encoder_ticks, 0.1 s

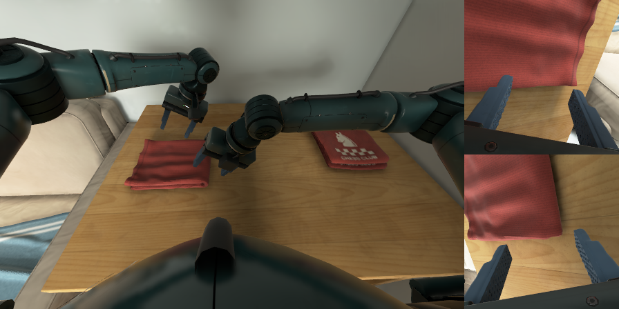R joints 88 32 -93 119 75 -56 96, 398 30 86, 19 51 -84, -3 -85 -52, 70. L joints 100 11 -107 69 87 -105 -127, 540 139 104, 1 50 -86, 3 86 50, 62. Torso joints 261. Base. Head -4 47. Camera 109 -5 438, 68 -5 -73, -7 -100 0
3052,2408,990,3400,2903,1410,3138,70,3182,2169,833,2832,3039,859,603,62,261,0,0,2048,2004,2581

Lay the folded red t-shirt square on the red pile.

3040,2400,990,3378,2915,1423,3116,70,3168,2106,835,2772,3034,849,601,65,261,0,0,2048,2004,2581
